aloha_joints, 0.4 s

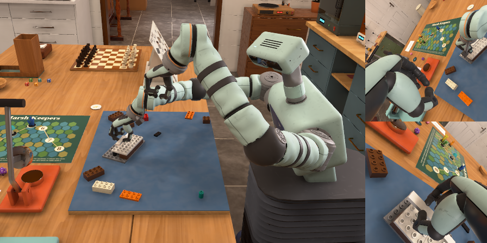R joints 105 26 -55 61 79 -106 102, 724 -16 88, -1 6 -100, 97 -26 -2, 5, tips 15 27 90, 15 51 91, 5 38 53. L joints 129 71 -56 81 136 -115 58, 587 205 368, 0 0 -100, -90 44 0, 0, tips 15 -30 90, 15 -48 92, 5 -37 62. Torso joints 92. Base. Camera 567 1036 775, -5 -87 -50, -100 4 3
[2.246, 1.235, -0.977, 1.406, 2.372, -2.015, 1.005, 0.00, 0.015, -0.030, 0.090, 0.015, -0.048, 0.092, 0.005, -0.037, 0.062, 1.828, 0.454, -0.965, 1.071, 1.381, -1.850, 1.775, 0.06, 0.015, 0.027, 0.090, 0.015, 0.051, 0.091, 0.005, 0.038, 0.053, 0.092, 0.000, 0.000, 0.000]

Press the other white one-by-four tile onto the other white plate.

[2.247, 1.235, -0.977, 1.407, 2.373, -2.015, 1.005, 0.00, 0.015, -0.030, 0.090, 0.015, -0.048, 0.091, 0.005, -0.037, 0.061, 1.812, 0.433, -0.981, 0.950, 1.331, -1.830, 1.837, 0.00, 0.016, 0.034, 0.087, 0.016, 0.043, 0.088, 0.005, 0.038, 0.053, 0.092, 0.000, 0.000, 0.000]
